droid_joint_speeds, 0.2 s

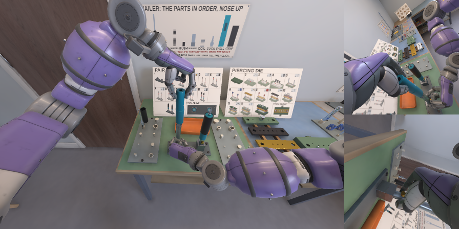R joints 102 33 -121 117 -37 -46 34, 488 41 854, 93 15 -34, -15 99 0, 11, tips 14 29 123, 15 64 125, 7 45 63, -10 42 56. L joints 98 31 -40 106 83 -92 -2, 493 43 1097, 2 -5 -100, -40 92 -5, 19, tips 15 -29 124, 24 -63 125, 6 -63 125, -10 -43 55. Torso joints 408. Base. Head 10 42. Camera 177 14 1295, 73 13 -67, 17 -99 0

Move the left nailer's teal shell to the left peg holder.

[-0.01, -0.01, 0.00, -0.01, 0.00, 0.00, 0.00, 0.79, 0.001, -0.010, 0.007, 0.000, 0.024, 0.002, -0.005, -0.010, 0.026, 0.000, 0.000, 0.015, 0.60, -0.16, 0.05, -0.38, 0.28, -0.30, 0.10, 0.95, -0.005, 0.007, 0.000, 0.001, -0.005, 0.005, 0.000, 0.000, 0.000, 0.000, 0.000, 0.000, 0.002, 0.000, 0.000, 0.00, 0.00, 0.00]
